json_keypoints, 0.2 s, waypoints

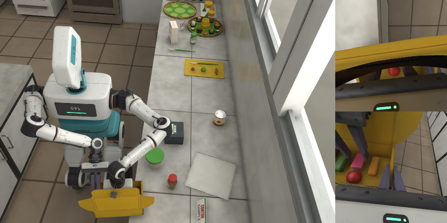R 504 139 66, 80 8 -60, 10 -100 -1, 9. L 533 261 62, 11 1 -99, 10 -99 0, 49. Base. Camera 1195 435 1434, -68 2 -73, -2 100 5
{"right": {"points": [408.3, 128.6, 137.7, 502.4, 153.0, 65.8, 505.2, 124.2, 65.6]}, "left": {"points": [519.7, 259.2, 181.8, 536.2, 226.4, 62.4, 529.3, 295.1, 62.5]}, "base": [0.0, 0.0, 0.000]}

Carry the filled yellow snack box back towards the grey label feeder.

{"right": {"points": [407.7, 128.0, 138.4, 502.5, 148.8, 67.1, 504.5, 128.9, 66.7]}, "left": {"points": [514.7, 261.5, 227.8, 530.9, 228.8, 108.4, 524.0, 297.4, 108.6]}, "base": [0.0, 0.1, 0.000]}
